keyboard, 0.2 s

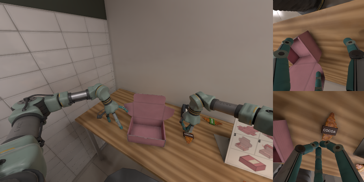R 326 528 379, 0 100 0, 77 0 -63, 5, tips 0 -8 147, 10 6 147, -11 6 147. L -121 498 435, 37 93 -6, -92 37 15, 142, tips 0 82 147, 71 -41 147, -71 -41 146. Base. Camera 1426, 0 53 85, 100 0 0

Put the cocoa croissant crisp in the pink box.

R> d2 f1 w1 thumb 0 -8 0 index 4 2 0 middle -3 3 0
